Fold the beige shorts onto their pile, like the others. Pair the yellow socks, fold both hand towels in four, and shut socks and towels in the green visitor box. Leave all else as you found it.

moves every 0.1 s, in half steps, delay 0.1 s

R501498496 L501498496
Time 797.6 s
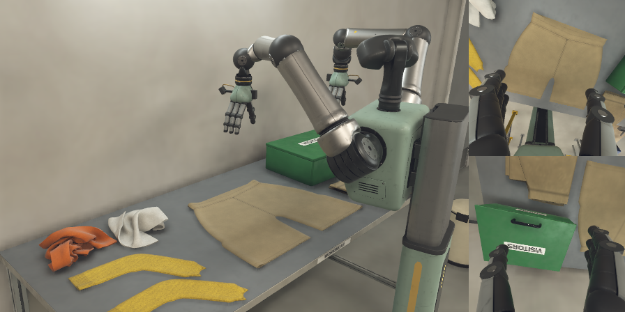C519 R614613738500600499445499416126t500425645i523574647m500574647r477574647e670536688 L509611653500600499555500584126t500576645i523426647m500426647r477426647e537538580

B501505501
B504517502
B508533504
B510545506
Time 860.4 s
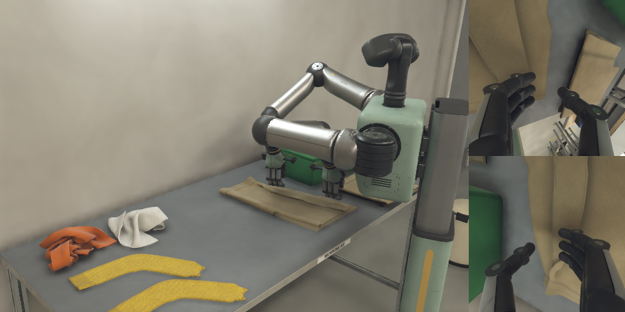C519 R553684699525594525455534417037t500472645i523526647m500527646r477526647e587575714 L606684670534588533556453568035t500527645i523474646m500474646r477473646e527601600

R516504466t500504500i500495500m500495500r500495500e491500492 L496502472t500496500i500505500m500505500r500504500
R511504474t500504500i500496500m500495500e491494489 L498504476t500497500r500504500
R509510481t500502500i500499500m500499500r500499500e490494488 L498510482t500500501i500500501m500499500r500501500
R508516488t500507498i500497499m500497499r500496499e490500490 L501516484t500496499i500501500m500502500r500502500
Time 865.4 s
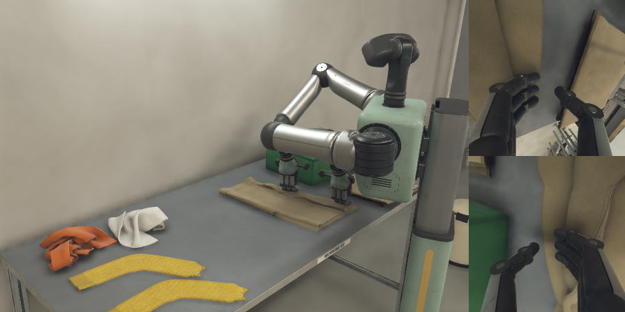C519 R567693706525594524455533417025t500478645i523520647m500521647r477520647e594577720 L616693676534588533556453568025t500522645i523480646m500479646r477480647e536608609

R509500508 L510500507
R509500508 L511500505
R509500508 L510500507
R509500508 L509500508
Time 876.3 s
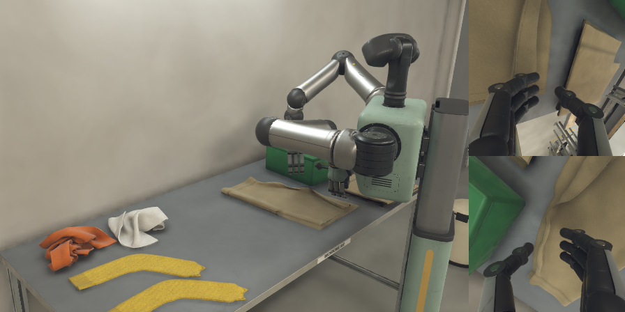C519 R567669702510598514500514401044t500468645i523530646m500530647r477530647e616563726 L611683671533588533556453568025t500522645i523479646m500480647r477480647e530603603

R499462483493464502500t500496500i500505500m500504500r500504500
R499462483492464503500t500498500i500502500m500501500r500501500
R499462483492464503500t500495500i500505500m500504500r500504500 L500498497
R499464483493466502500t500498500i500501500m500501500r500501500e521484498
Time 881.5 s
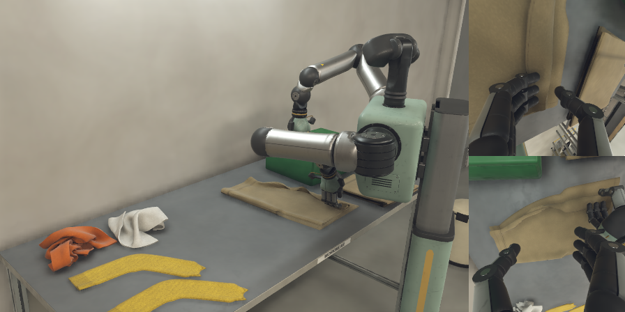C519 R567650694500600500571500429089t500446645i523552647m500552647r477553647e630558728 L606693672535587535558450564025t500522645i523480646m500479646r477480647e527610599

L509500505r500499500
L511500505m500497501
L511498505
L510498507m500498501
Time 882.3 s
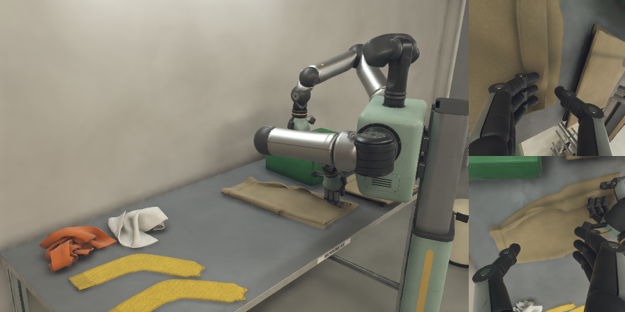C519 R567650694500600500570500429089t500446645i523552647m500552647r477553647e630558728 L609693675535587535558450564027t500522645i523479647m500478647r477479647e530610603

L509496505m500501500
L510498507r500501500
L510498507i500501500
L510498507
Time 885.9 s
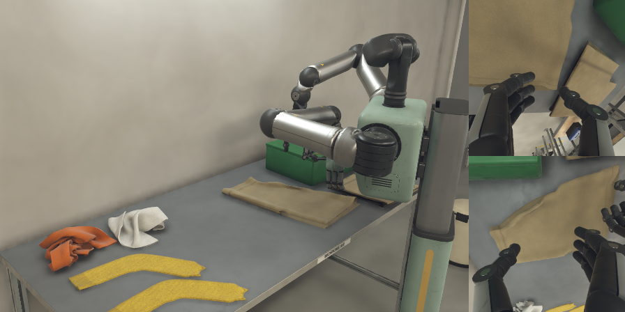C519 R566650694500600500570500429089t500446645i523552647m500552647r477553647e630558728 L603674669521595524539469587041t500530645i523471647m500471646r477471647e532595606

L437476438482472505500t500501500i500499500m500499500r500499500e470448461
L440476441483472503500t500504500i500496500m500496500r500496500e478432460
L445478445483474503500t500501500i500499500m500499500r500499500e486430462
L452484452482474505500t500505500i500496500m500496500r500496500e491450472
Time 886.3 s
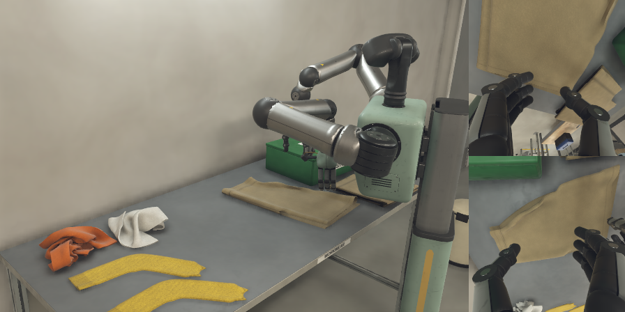C519 R567650694500600500570500429089t500446645i523552647m500553647r477553647e630558728 L590669656514598516521482596046t500532645i523469647m500469646r477469647e527583597

L458486460485474505500t500501500i500499500m500499500r500499500e494462478
L462488470489472503500t500505500i500496500m500496500r500496500e495468479
L464490480492472503500t500501500i500499500m500499500r500499500e495470479
R501498496 L461490486493470502500t500505500i500496500m500496500r500496500e495480482
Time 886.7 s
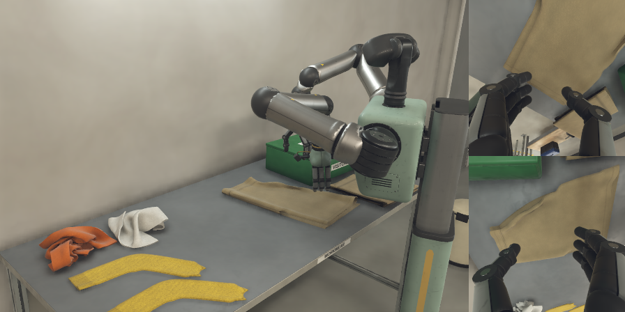C519 R567650694500600500570500429089t500446645i523552647m500553647r477553647e630558728 L581667650509599509500491600051t500535645i523466647m500466646r477466647e526575592

L457490493494470503500t500501500i500499500m500499500r500499500e492488482
L453490497494470503500t500505500i500496500m500496500r500496500e497482483
L451492503496470502500t500501500i500499500m500499500r500499500e502474486
L449490507496468502500t500505500i500496500m500496500r500496500e502476489
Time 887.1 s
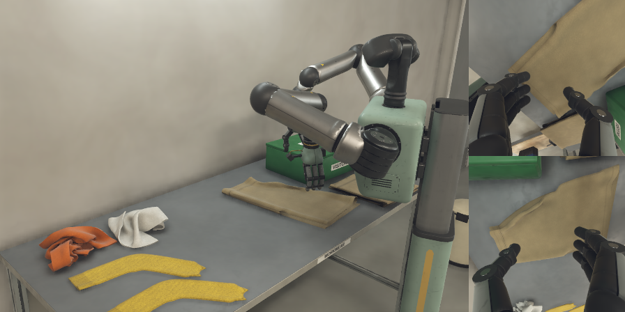C519 R566650694500600500571500429089t500446645i523552647m500553647r477553647e630558728 L570665649505600507478494597057t500538645i523463647m500464646r477463647e525571588

L449492510494468503500t500501500i500499500m500499500r500499500
L451494511494470503500t500505500i500496500m500495500r500496500
L449494513496470502500t500501500i500499500m500499500r500499500
L455494513496472502500t500505500i500495500m500495500r500495500e507488501
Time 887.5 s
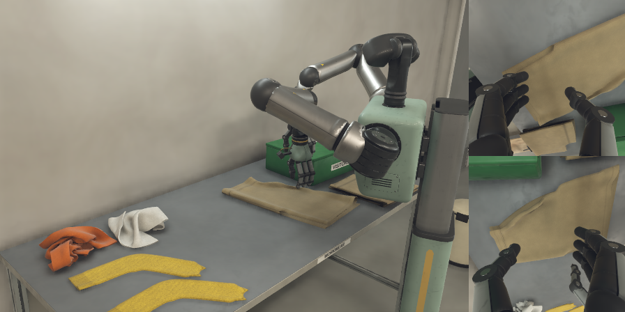C519 R567650694500600500571500429089t500446645i523552647m500553647r477553647e630558728 L559663652503600504456498590063t500541645i523461647m500461646r477461647e525570587

L459494511496474502500t500501500i500498500m500499500r500498500e516476507
L466494512497476503500t500505500i500495500m500496500r500495500e514482508
L473496511497478503500t500502500i500499500m500499500r500499500
L480496506497480503500t500505500i500496500m500495500r500496500
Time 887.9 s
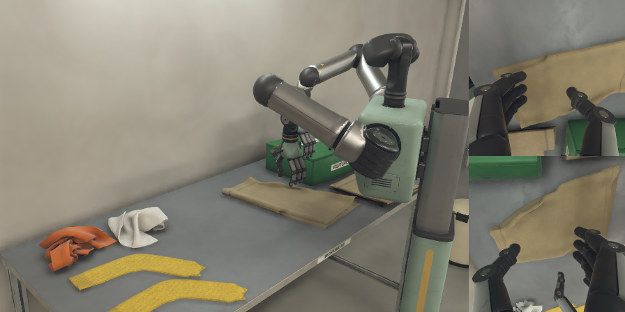C519 R567650694500600500570500429089t500446645i523552647m500553647r477553647e630558728 L552663655501600501440499580068t500544645i523457647m500458646r477457647e528566588

L486496503499484501500t500507500i500493500m500493500r500493500
L494498500499492501500t500510500i500490500m500490500r500490500
Lm500492500
L503498497500500500500
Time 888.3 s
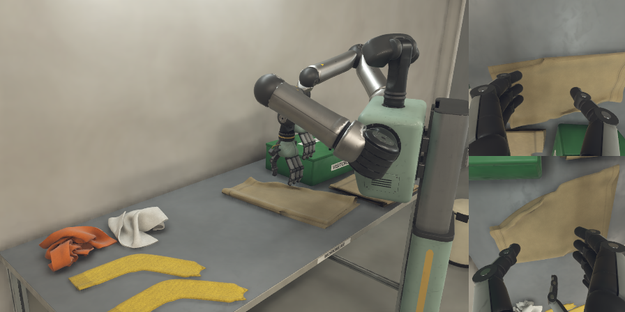C519 R566650694500600500570500429089t500446645i523552647m500553647r477553647e630558728 L549662656500600500434500575085t500552645i523449647m500449647r477449647e528567589

hold
Ri500501500m500501500r500501500 L500500497t500501500i500500499m500500501r500500499
R503502497 L501502499500498500500t500502500i500499500m500499500r500499500
R504508496t500499500 L501504499500496500500t500501500
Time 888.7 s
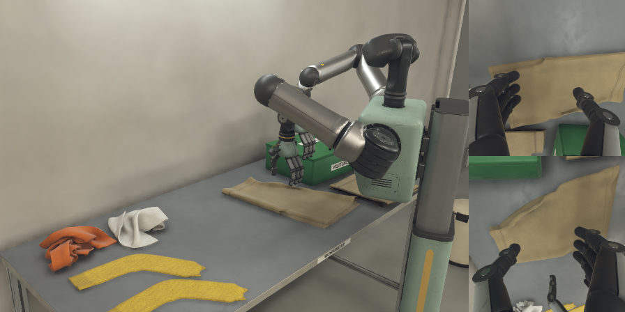C519 R567650694500600500571500429090t500446645i523553647m500553647r477553647e630559728 L549663656500600500434500575089t500554645i523448647m500447647r477448646e528567590

R507516496499498499500i500501500 L501510501500496500500t500502499i500498500r500498500
R510524495m500501500r500501500 L500516503499496499500m500499500
R511532494500496500500t500499500i500501500 L502520504499496499500
R513536493500496500500i500501500 L502522504500496500500t500501500i500499500m500499500r500499500
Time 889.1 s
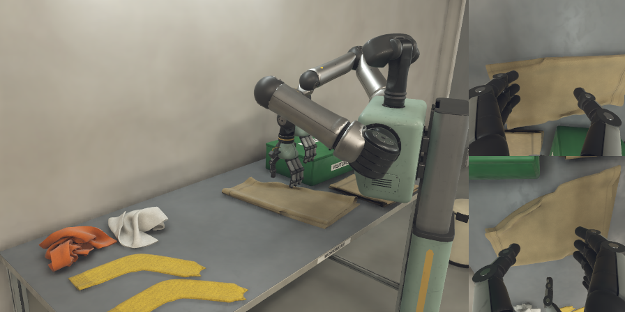C519 R568656693500600500572499430091t500445645i523553647m500554647r477554647e629561729 L550666657501600499431501573091t500555645i523446647m500446647r477446646e528569591

R515540492499498499500t500499500m500501500r500501500 L503526506500494500500m500499500
R515546492499498499500t500499500i500501500 L503528506500494497500t500501500m500499500
R515550492500496500500m500501500 L502532507500494497500
R515550492500496500500t500498500i500501500m500501500r500501500 L500532506500494500500t500501500i500499500m500499500r500499500
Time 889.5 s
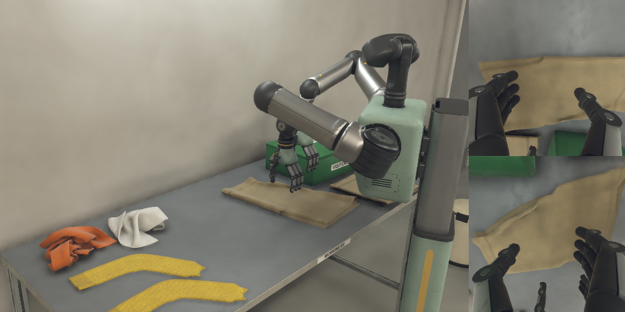C519 R571666692501600499573498432092t500444645i523554647m500554647r477554647e627566731 L550672659502600499428502570093t500556645i523446647m500446647r477446646e528574594

R517550494499498499500i500501500 L503534506500494500500
R514548494499498499500m500501500r500501500e491538513 L503530506500496500500m500499500
R514546494i500501500e491538513 L503532506499496499500t500501500i500499500r500499500
R511542494500498500500i500501500m500501500r500501500e492538512 L502530504500496500500m500499500
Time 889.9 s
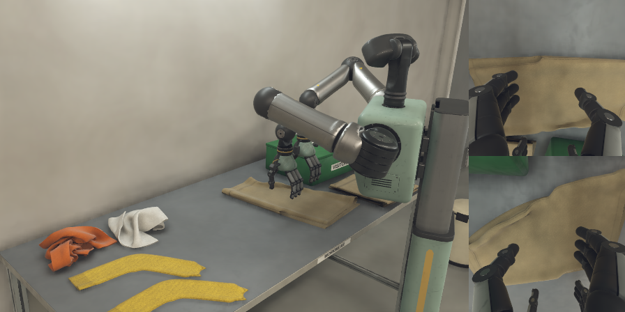C519 R574677691502600498575497433094t500443645i523555647m500555647r477555647e625574734 L550680661502600498426503567094t500557645i523445647m500445647r477445647e528579597

R508538497500498500500e492534509 L502528504500496500500r500499500
R506534497500498500500i500501500e495534509 L501526501500496500500
R504530498e496536507 L501524499
R504528498e493532504 L501524499
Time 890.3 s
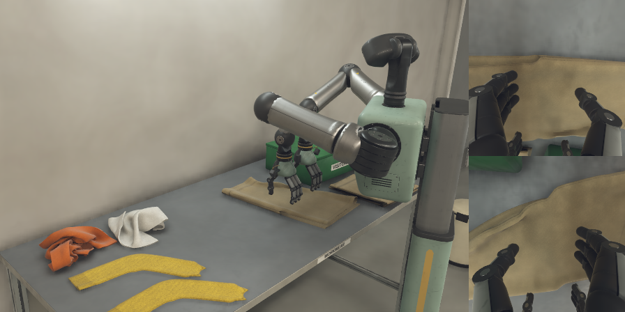C519 R575685691503600498576496435095t500443645i523556647m500555647r477555647e624581735 L550686662503600497424504565095t500557645i523445647m500445647r477444647e529583599

R501526499 L503524500
R500526497 L503526500
R501524499 L501524499
R501522499e497522503 L501520499
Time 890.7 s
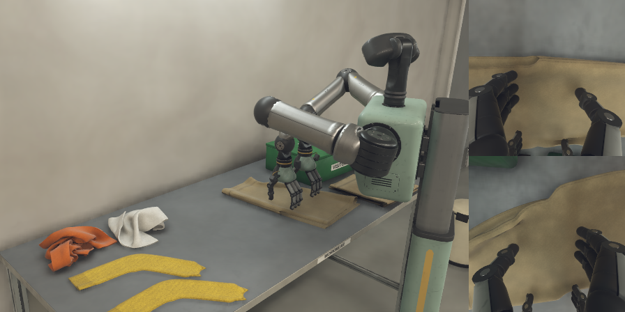C519 R575691691503600497576496435095t500443645i523556647m500555647r477555647e622585736 L550692662503600497424504565095t500557645i523445647m500445647r477444647e529587601

R501516499e502524504 L501516499
R503508497e499520501 L501510499
Re497508500
hold
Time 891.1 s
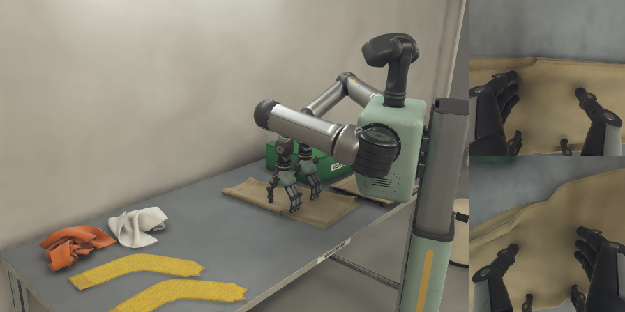C519 R575693691502600497576496435095t500443645i523556647m500555647r477555647e623589736 L550694662502600497424504565095t500557645i523445647m500445647r477444647e529588601

hold
hold
R501500499
R501502499 L501502496
R501504499 L501506496
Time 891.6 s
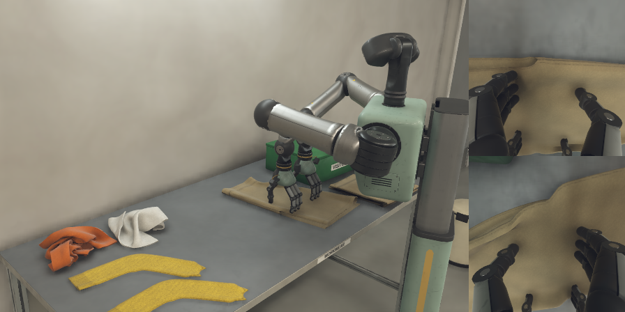C519 R575694691502600497576497435095t500443645i523556647m500555647r477555647e623589737 L550695662502600498424503565095t500557645i523445647m500445647r477444647e529589601

R500506497 L500508497
R501506496 L501506499
R503506497 L503506497
R501506499t500499500
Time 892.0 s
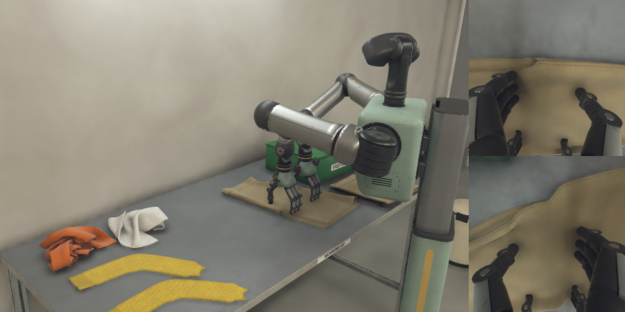C519 R576695691502600498576497435095t500442645i523556647m500555647r477555647e622589736 L550696662502600498424503565095t500557645i523445647m500445647r477444647e529589601

R501506499 L500506497
Lm500499500
Li500499500
Rm500501500r500501500 L501508499
Rr500501499 Lt500501501
L501506496
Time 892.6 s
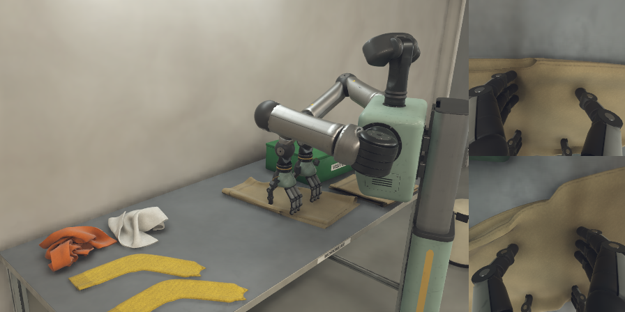C519 R576695691501600498576498435096t500442645i523556647m500555647r477555646e622590737 L550696662502600498424502565096t500558645i523444647m500444647r477444646e529589601

R501506499m500501499
Rr500501500
Rr500501500
Ri500501500m500501500 L501506499
Rr500501500 Lm500499499
R501504499m500501500
hold
Lt500501500
Ri500501499
hold
Rt500502500i500498500m500498500r500498500 Lt500499500i500502500m500502501r500502501
Rt500504501m500497501r500497501 Lt500496500m500504501r500503500
R501506499t500510501i500495501m500494501r500494501 Lt500490500i500505500m500507501r500506500
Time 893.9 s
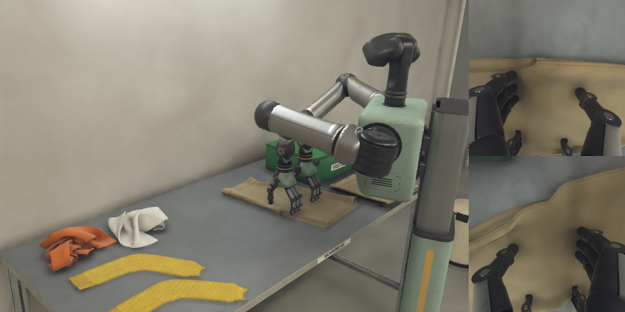C519 R575695691501600498576498435095t500443645i523556646m500556646r477556646e622590737 L550696662501600498424502565095t500557645i523444647m500444646r477444647e529589601

R501506499501500499500t500516501i500492501m500491501r500491501 Lt500484501i500508501m500510501r500509501
Rt500517501i500492501m500491501r500491501 L501506496500500500500t500483501i500508501m500510501r500509501
Rt500516500i500492500m500492500r500492500 L501508496t500484500i500507500m500509500r500508500
R501506499499500499500t500513499i500493500m500493500r500493500 L501508496t500487500i500506500m500508500r500507500
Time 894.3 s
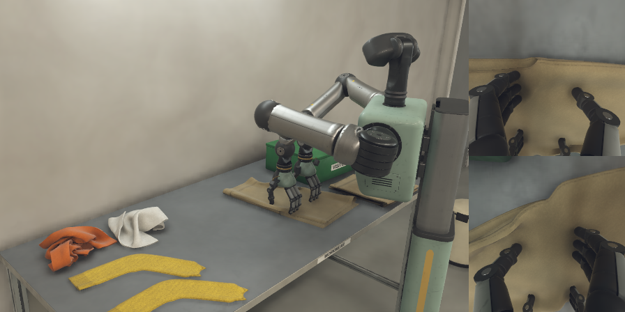C519 R575695691501600499576499435080t500452646i523550647m500549647r477549647e622589736 L550696662501600499424501565078t500547646i523451647m500451647r477451647e529589601

R501506499t500511499i500494500m500493500r500494500 Lt500490499i500506500m500507500r500507500
Rt500510499i500493500m500493500r500493500 L500506497t500490499i500507500m500508500r500507500
Rt500510499i500493500m500492500r500492500 Lt500490499i500507500m500508500r500507500
Rt500510498i500490499m500490499r500490499 Lt500489498i500509499m500510499r500509499
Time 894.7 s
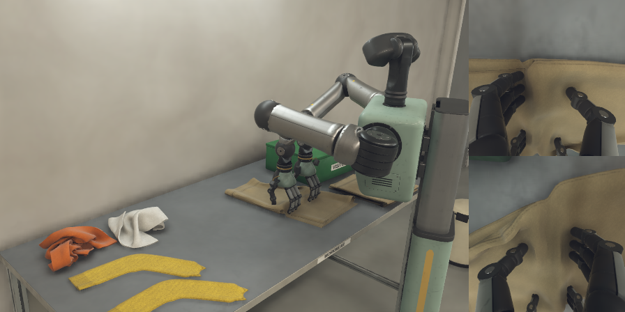C519 R575695691501600499576498435066t500461645i523544647m500544647r477544647e622590736 L550696662501600499424502565064t500539645i523457647m500457647r477457647e529589601

Rt500506499m500491499 Lt500496500i500504500m500505500r500505500
Rt500503500i500493500r500493500 Lt500505500i500499500m500499500r500499500
Ri500495500m500495500r500495500 L500506497t500511501i500495500m500494500r500495500
Rt500500501 Lt500512501i500495500m500494500r500494500
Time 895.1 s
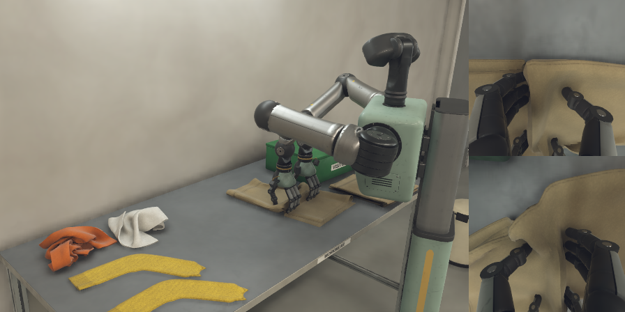C519 R575695691502600498576498435053t500466644i523537646m500536646r477536646e622590736 L550696662502600498424502565056t500535644i523461647m500462646r477461646e529589601

Lt500511500i500495500m500494500
R500506500 Lt500510500i500496500m500495500r500495500
Lt500508500
Rt500499500 Lt500504501m500498501r500499501
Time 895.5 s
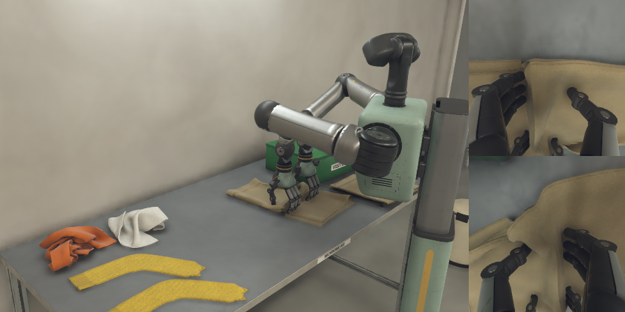C519 R575695691502600499576498435051t500466644i523535646m500535646r477535646e622590736 L550696662501600498424502565070t500545644i523456646m500457646r477457646e529589601

Rt500497500i500501500m500501500r500501500 Lt500495500i500502500m500502500r500503500
Rt500493501i500504501m500504501r500504501 L500508497t500488499i500506500m500506500r500506500
Rt500491501i500506501m500506501r500506501 Lt500483499i500509500m500509500r500509500
Rt500491501i500506501m500506501r500506501 L501506496t500484498m500509500
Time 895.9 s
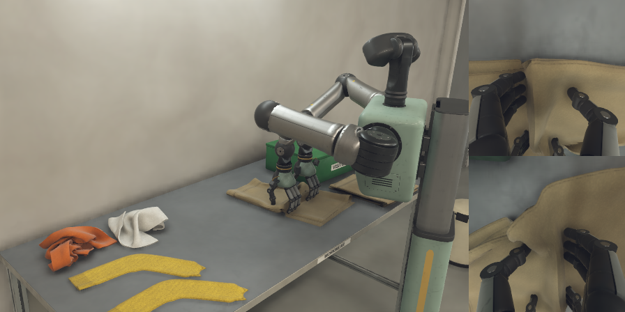C519 R575695691502600499576498435056t500463644i523537646m500537647r477537647e622590736 L550696662502600499424502565062t500539644i523459646m500460646r477460646e529589601

Rt500492501i500506500m500506500r500506500 Lt500489499i500507500m500507500r500507500
R501506499t500493501i500505500m500505500r500505500 Lt500494500i500506500m500506500r500506500
Rt500493500i500505500r500505500 Lt500498500r500505500
R501504499t500496500i500502500m500502500r500502500
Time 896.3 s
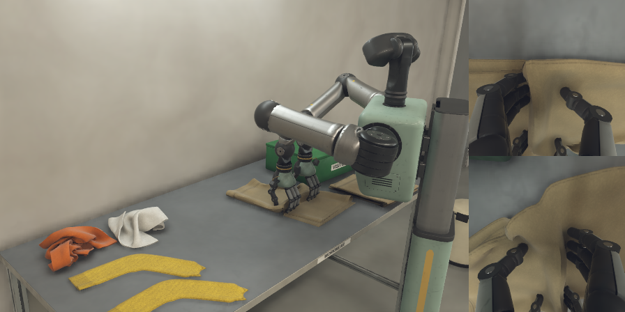C519 R575695691501600499576498435067t500457645i523542646m500542647r477542647e622590736 L550696662502600498424503565047t500531644i523466646m500466646r477465646e529589601

Rt500503500i500498500m500498500r500498500 Lt500502500i500500501m500501500r500501500
R501506499t500510499i500494500m500495500r500495500 L499508499t500507501i500496500m500497500r500497500
Rt500516498i500491499m500492499r500492499 Lt500509501i500495500m500495500r500495500
Rt500516498m500492500r500492500 L500506497t500509501i500494500m500495500
Rt500511499i500493500m500493500r500493500 Lt500509501m500495501r500496501
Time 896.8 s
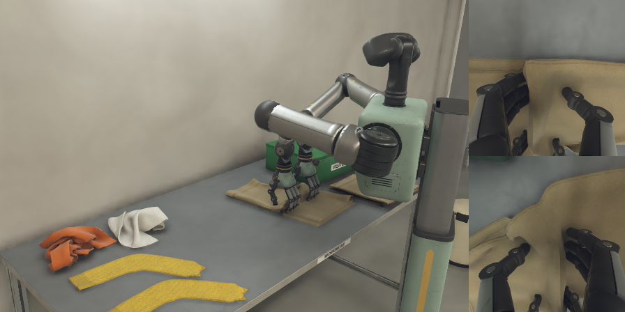C519 R575695691502600499576498435052t500467644i523537646m500537646r477536646e622590736 L550696662502600498424502565055t500536644i523463646m500463646r477463646e529589601

Rt500506500i500494500m500495500r500494500 Lt500508501i500496501m500495501
Rt500502501m500495500 Lt500508501i500497501r500497501
R500506500 Lt500501500i500499500m500499500r500499500
Rt500497500i500500501m500499500r500499500 Lt500495500i500503500m500503500r500502500
Rt500493501i500503501m500503501r500502501 Lt500489499i500506500m500506500r500505500
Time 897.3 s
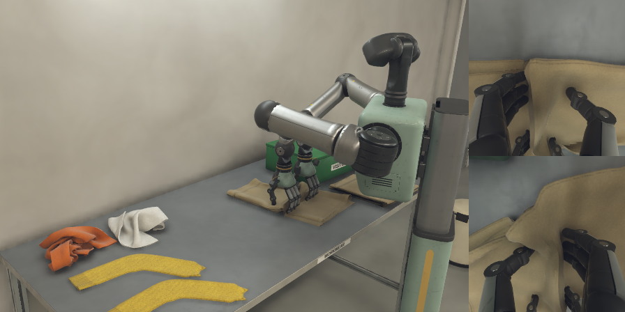C519 R575695691502600498576497435043t500472644i523532646m500532646r477533646e622590736 L550696662502600498424502565062t500541645i523461647m500461646r477461647e529589601

Rt500490501i500505501m500504501r500504501 Lt500484497i500508499m500508499r500508499
R500504500t500490501m500505500r500504500 Lt500486498i500508499
Rt500491501i500505500m500505500r500504500 Lt500492499m500506500r500506500
Rt500492500i500504500r500504500 L500506497i500504500
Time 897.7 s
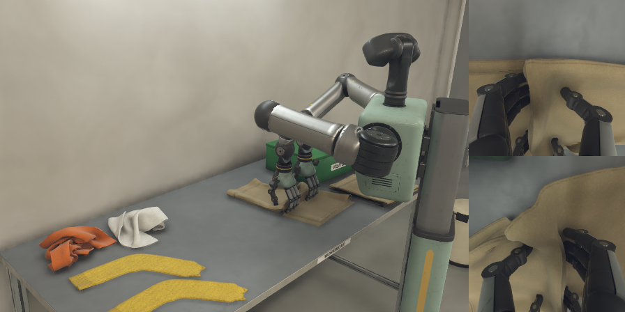C519 R575695691502600498576497435053t500465644i523535646m500535646r477535646e622590736 L550696662502600498424503565044t500529643i523467646m500467645r477467646e529589601

Rt500493500i500504500m500503500r500504500 L500506497t500500501
Rt500498500i500501500m500501500r500501500
R501506499t500505500i500498500m500498500r500498500 Lt500502501i500500501m500500501r500501500
Rt500512499i500494500m500495500r500494500 Lt500506502i500497501m500497501r500498501
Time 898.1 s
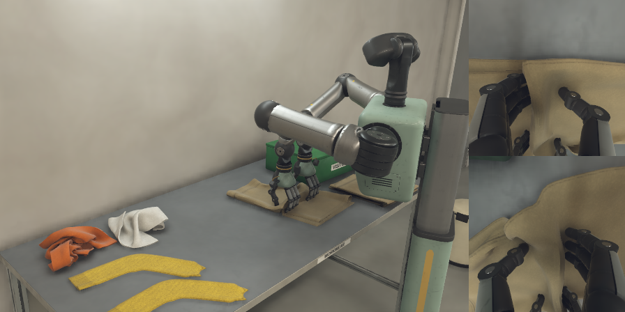C519 R575695691502600499576498435058t500461644i523537646m500537646r477537646e622590736 L550696662502600498424503565042t500528644i523469646m500469646r477469646e529589601

Rt500517498i500492500m500492500r500492500 Lt500508502i500496501m500496501r500497501
Ri500492499m500492499r500492499 Lt500508501r500496500
Rt500509499i500493500m500493500r500493500 Lt500508500i500496500m500496500
Rt500504500 Lt500508500i500496500m500496500r500497500
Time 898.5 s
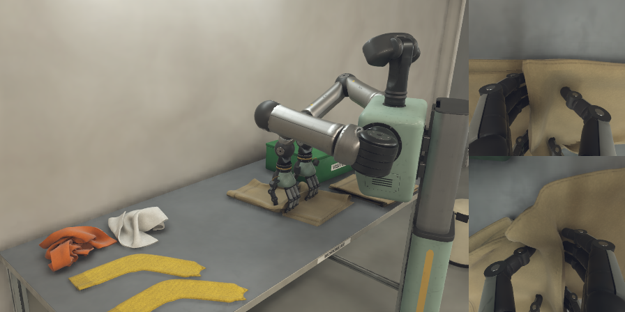C519 R575695691502600498576497435038t500475643i523530646m500530646r477530646e622590736 L550696663502600498424502565048t500533645i523467646m500467646r477467646e529589601

Rt500500501 Lm500496500r500497500
Lt500502501i500499501m500499501r500499501
R500506500t500497501i500500501m500500501r500499500 L500506497t500495500i500503500m500502500r500502500
Rt500493501i500503500m500503500r500502500 Lt500489499i500506500m500506500r500505500
Rt500491501i500504500m500504500r500504500 L500508497t500484497i500508499m500508499r500507499
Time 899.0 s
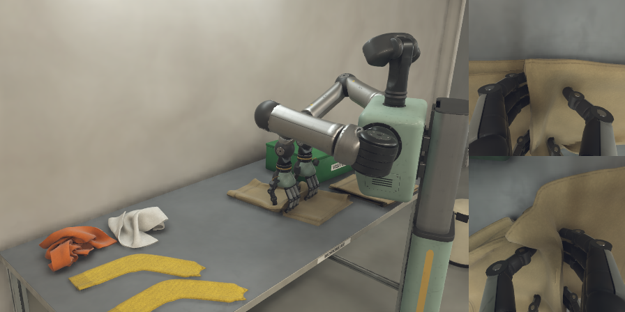C519 R575695691502600498576497435038t500474644i523529646m500529646r477529646e622590736 L550696663502600498424502565049t500533644i523467646m500467646r477467646e529589602

Rt500491501 Lt500487497
Rt500491501i500504501m500504501r500504501 Lt500493499r500505500
Rt500492501i500504501 Lt500498500i500503500m500503500
Rt500493501m500504501r500504501 Lt500501502m500502501
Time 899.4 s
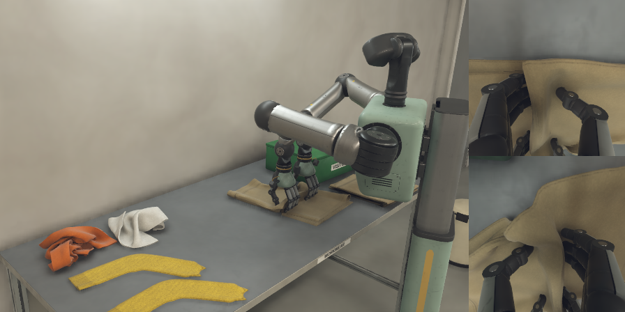C519 R575695691502600498576498435047t500467644i523531646m500532646r477532646e622590736 L550696663502600498424503565034t500524643i523472646m500473645r477472646e529590602

Rt500498501i500502501m500501501r500501501 Lt500501501
R501504499t500505500i500498500m500498500r500498500 Lt500503501i500500501m500500501r500500501
Rt500511499i500495500m500495500r500495500 Lt500506501i500498501m500498501r500498501
R501506499t500515497i500492499m500493499r500493499 Lt500507502i500497501m500497501r500497501
R501506499m500493499r500493499 Lt500507502m500496501
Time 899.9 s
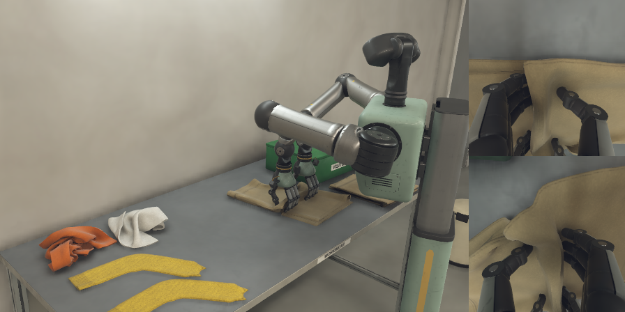C519 R575695691502600498576498435042t500471644i523530646m500530646r477530646e622590736 L550696662502600498424503565036t500526644i523472646m500473646r477472646e529589601

Rt500507499 Lt500507501i500497500r500497500
Rt500502500i500497500m500497500r500497500 Lt500507501i500496501m500496501
Rt500499501i500498501 Lt500507501r500497501
R501506499t500498501i500499501m500499501r500499501 Lt500506501m500496501r500497501
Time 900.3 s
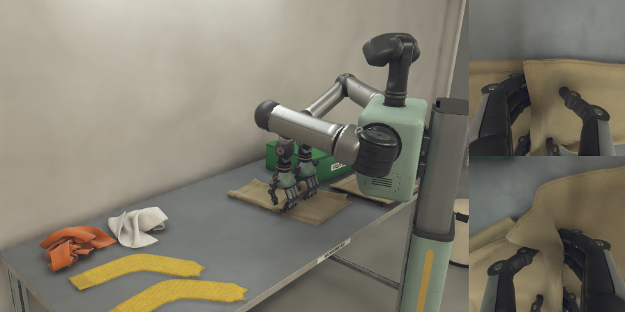C519 R575695691502600498576497435030t500478643i523525645m500525645r477525645e622590736 L550696663502600498424502565043t500531645i523470647m500471646r477470646e529589601

Rt500497501 L500506497t500506501r500497501
R500506500 Lm500496500
Rt500498501
Rt500498501 Li500498500
Lt500503501
Rt500498501i500500501 Lt500501500i500501500m500499500r500499500
Rt500500501i500499500m500499500r500499500 Lt500495499i500504500m500502500r500503500
R500506500t500505499i500497500m500497500r500497500 Lt500489498i500507499m500505500r500506499
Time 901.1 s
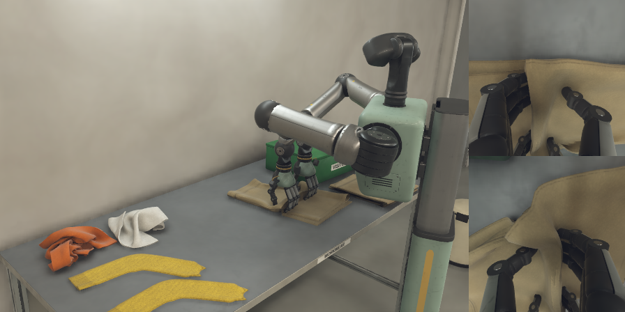C519 R575695691502600498576497435032t500476644i523525646m500525646r477525646e622590736 L550696663501600498424502565047t500533645i523469647m500469646r477470646e529589602

R500504500t500510497i500494499m500494499r500494499 Lt500484496i500509498m500508499r500508498
Rt500510497i500493499m500493499r500493499 L500504497t500485497i500509499m500508499r500508499
Rt500511497i500493499m500493499r500493499 Lt500488497i500508499m500507499r500508499
R500502500t500509498i500494499m500494499r500494499 Lt500492498i500507499m500506499r500507499
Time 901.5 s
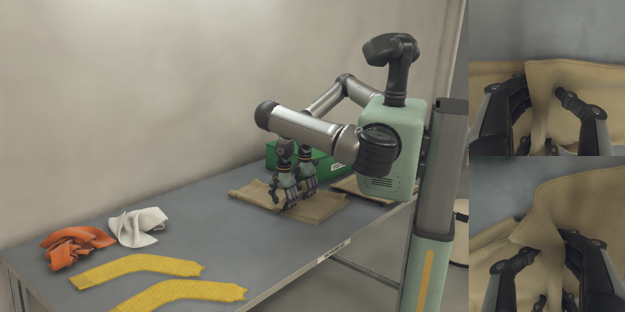C519 R575695691502600498576497435019t500483642i523520645m500520645r477520645e622590736 L550696663502600498424503565025t500519642i523477645m500477645r477477645e529589601

Rt500508498i500494499m500494499r500494499 L500504497t500493498i500507499m500506499r500507499
Ri500495499m500495499r500495499 Lt500494499i500506499m500506500
Ri500496500m500495500 Lt500496500m500504500r500504500
R501504499t500502500m500497500r500497500 L499504499t500499501i500503500m500502501r500502501
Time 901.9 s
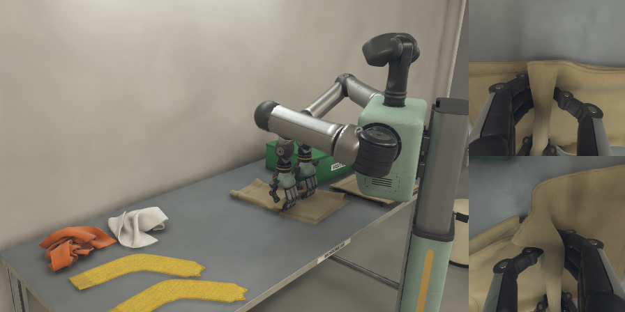C519 R575695691502600498576497435012t500487642i523516645m500517645r477516645e622590736 L550696663502600498424503565014t500514641i523483645m500482645r477483644e529590601

Rt500500501i500499501m500498501r500499501 Lt500502502i500501501
Rt500498502i500500501m500499501r500500501 Lt500504502m500500501r500500501
Rt500501500i500499500m500498500r500499500 Lt500502502i500501501r500501501
Rt500504499i500498500m500497499r500497500
R500504500t500507498i500496499m500496499r500496499 Lt500499500i500503500m500502500r500502500
Rt500510497i500495499m500494499r500494499 Lt500493498i500506499m500505499r500505499
Rt500510496i500494498 Lt500491496i500507498m500507498r500507498
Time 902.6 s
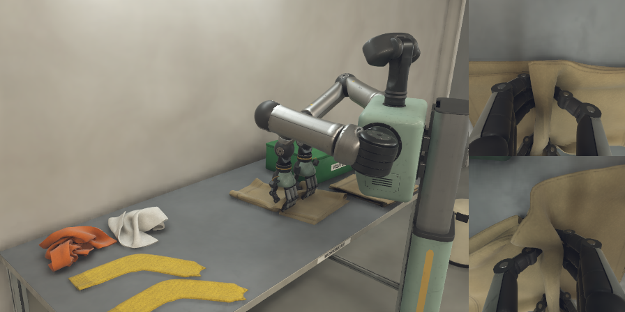C519 R575695691502600498576498435011t500487643i523515645m500516646r477515645e622590736 L550696663502600498424503565014t500515643i523484646m500483645r477484646e529590602

Rm500493498 L499504499t500491497m500506499
Rt500509496i500495499r500494499 Lt500492497i500506499m500505499r500506499
R501502501 Li500505499
L499504499i500505499m500505499r500505499
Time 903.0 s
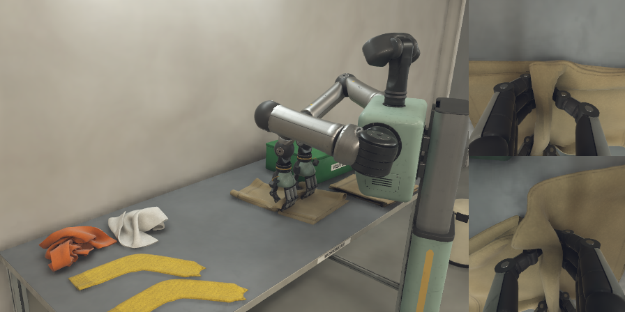C519 R575695692502600498576498435010t500488643i523513645m500515646r477513646e622590736 L550696663502600498424503565007t500511642i523488645m500486645r477487645e529590602

R500504500t500510496i500495499r500495498 Lt500493498i500505499r500505499
Rm500493498 Lm500505499
Li500505499
Lt500492497m500506499r500505499
Li500506499
Li500506498r500506498
hold
L499504499t500491496m500506498
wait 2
R501500501 L499500499
